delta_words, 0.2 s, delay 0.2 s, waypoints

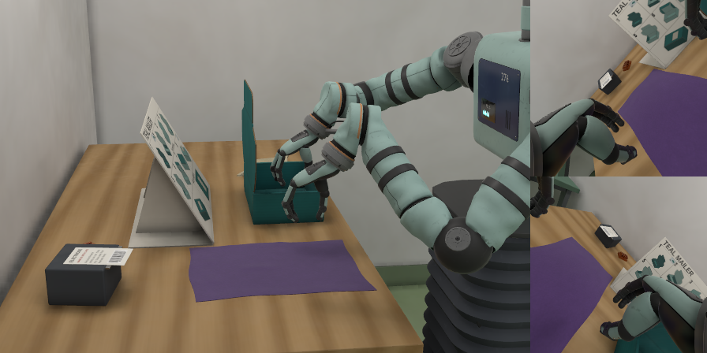R 63 447 1391, 0 100 0, -100 0 -9, 34, tips 13 16 105, 18 63 105, 4 63 105. L 81 449 1183, 0 100 0, 100 0 9, 34, tips 12 -16 105, 18 -63 105, 3 -63 105. Base. Camera 600, 0 30 95, 100 0 0

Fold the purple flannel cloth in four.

R left 8 down 20 near 5 open 6t500495500i500505500m500505500 L left 6 down 19 near 3 open 5t500504500i500495500m500495500 B500500500
